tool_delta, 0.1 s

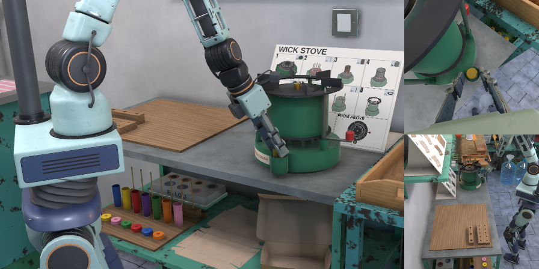R 164 462 1281, 45 88 17, 37 -1 -93, 43. Base. Camera 1408, -2 31 95, 100 5 0

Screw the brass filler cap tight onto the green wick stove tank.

R503502500519500467500
